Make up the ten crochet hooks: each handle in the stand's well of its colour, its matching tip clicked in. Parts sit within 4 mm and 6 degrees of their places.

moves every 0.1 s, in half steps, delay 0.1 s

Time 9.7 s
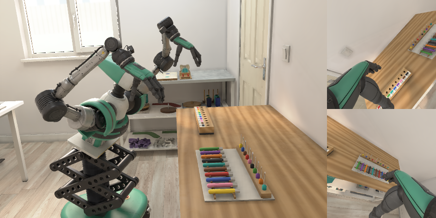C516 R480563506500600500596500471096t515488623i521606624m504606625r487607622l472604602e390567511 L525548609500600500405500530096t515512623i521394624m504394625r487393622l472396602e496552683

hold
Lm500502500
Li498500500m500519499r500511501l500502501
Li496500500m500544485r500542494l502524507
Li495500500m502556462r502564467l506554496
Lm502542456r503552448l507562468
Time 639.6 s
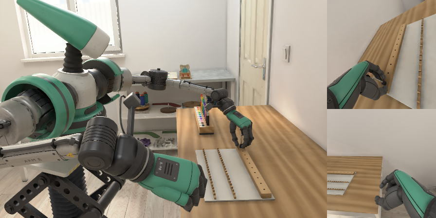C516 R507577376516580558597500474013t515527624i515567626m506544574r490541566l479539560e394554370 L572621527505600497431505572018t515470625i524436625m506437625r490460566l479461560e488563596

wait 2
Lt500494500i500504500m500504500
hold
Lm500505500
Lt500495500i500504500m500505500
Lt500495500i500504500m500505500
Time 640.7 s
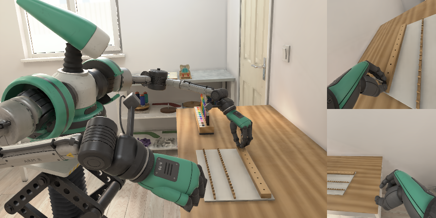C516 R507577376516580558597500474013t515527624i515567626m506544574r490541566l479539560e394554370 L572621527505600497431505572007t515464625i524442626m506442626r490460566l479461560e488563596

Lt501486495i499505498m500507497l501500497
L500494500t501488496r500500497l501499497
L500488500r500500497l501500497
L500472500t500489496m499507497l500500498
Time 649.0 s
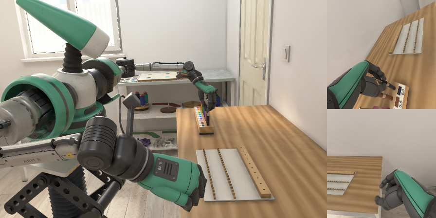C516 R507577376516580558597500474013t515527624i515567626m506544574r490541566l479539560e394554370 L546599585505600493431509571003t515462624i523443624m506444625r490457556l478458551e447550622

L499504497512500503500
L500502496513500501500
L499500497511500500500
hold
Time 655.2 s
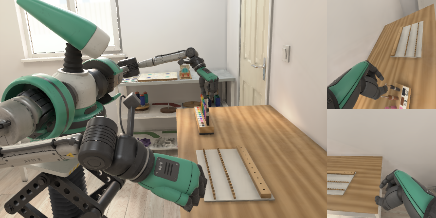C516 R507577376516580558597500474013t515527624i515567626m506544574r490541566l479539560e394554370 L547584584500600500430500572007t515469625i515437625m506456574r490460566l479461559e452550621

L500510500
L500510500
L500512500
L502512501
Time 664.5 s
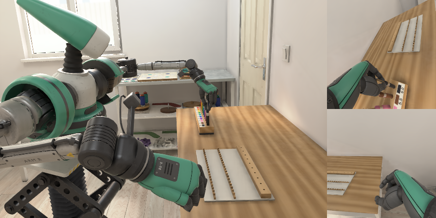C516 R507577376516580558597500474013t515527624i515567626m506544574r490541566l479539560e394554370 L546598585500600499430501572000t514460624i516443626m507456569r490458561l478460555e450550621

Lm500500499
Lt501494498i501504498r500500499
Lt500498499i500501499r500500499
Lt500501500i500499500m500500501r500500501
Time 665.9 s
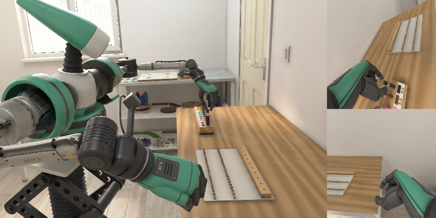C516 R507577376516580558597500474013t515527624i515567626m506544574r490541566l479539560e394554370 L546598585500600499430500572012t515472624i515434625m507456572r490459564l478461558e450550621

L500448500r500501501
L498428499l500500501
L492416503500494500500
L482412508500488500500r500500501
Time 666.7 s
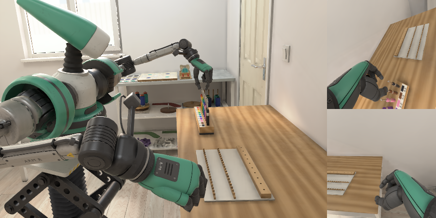C516 R507577376516580558597500474013t515527624i515567626m506544574r490541566l479539560e394554370 L540571588500600500422500563012t515472624i515434625m506456574r490460566l479461560e445548622

L484488509
hold
hold
hold
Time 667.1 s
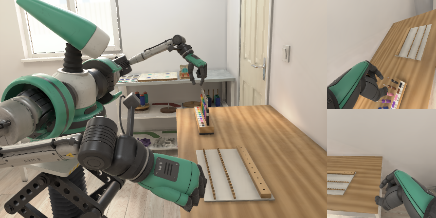C516 R507577376516580558597500474013t515527624i515567626m506544574r490541566l479539560e394554370 L535568590501600500419501559012t515472624i515434625m506456574r490460566l479461560e441548623

hold
hold
hold
hold
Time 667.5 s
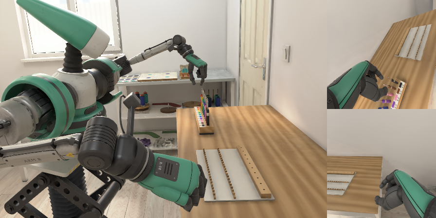C516 R507577376516580558597500474013t515527624i515567626m506544574r490541566l479539560e394554370 L535568590500600500419500559012t515472624i515434625m506456574r490460566l479461560e441548623

hold
hold
hold
hold
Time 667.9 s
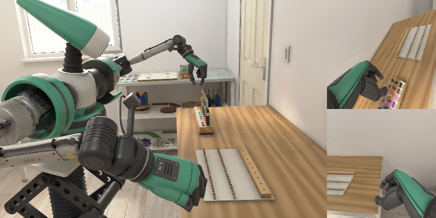C516 R507577376516580558597500474013t515527624i515567626m506544574r490541566l479539560e394554370 L536568590500600500419500559012t515472624i515434625m506456574r490460566l479461560e441548623

done
